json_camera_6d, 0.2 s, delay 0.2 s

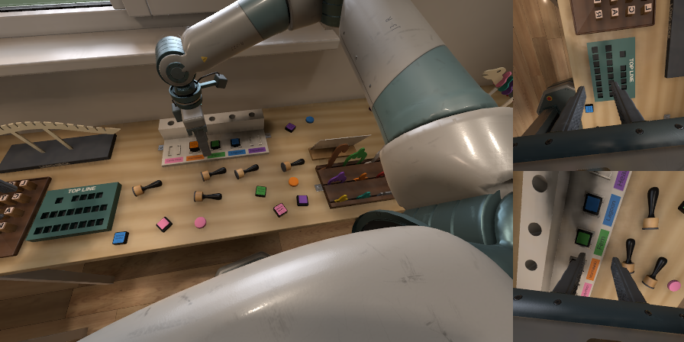R -161 -81 609, 0 52 85, 30 81 -50, 50. L -511 60 386, 0 52 85, -19 -84 52, 50. Base. Camera 547, 0 -53 -85
{"right": {"position": [-0.161, -0.081, 0.609], "rotation": [0.955, -0.252, 0.155, 0.296, 0.815, -0.498], "gripper": 0.050}, "left": {"position": [-0.511, 0.060, 0.386], "rotation": [-0.983, 0.160, -0.095, -0.186, -0.836, 0.516], "gripper": 0.050}, "base": [0.000, 0.000, 0.000]}

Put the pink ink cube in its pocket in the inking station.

{"right": {"position": [-0.212, 0.027, 0.543], "rotation": [0.807, -0.502, 0.310, 0.590, 0.686, -0.426], "gripper": 0.050}, "left": {"position": [-0.512, 0.060, 0.386], "rotation": [-0.983, 0.160, -0.096, -0.186, -0.836, 0.516], "gripper": 0.050}, "base": [0.000, 0.000, 0.000]}
